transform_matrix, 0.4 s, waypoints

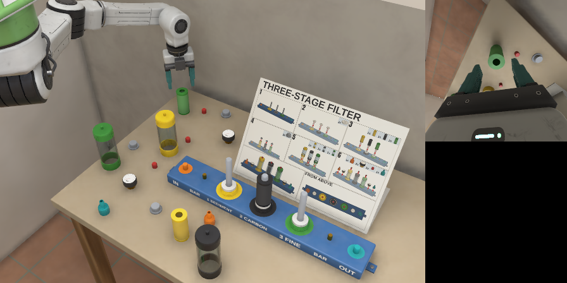R 914 3 125, 0 0 -100, 61 -79 0, 66. Base. Camera -144 -689 1002, 65 35 -68, 45 -89 -3
matrix: 0.791 0.612 -0.004 0.914 0.612 -0.791 -0.005 0.003 -0.006 0.001 -1.000 0.125; gripper: 0.066
base: 0.000 0.000 0.000

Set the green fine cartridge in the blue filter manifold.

matrix: 0.791 0.612 -0.002 0.915 0.612 -0.791 -0.002 0.002 -0.003 0.000 -1.000 0.064
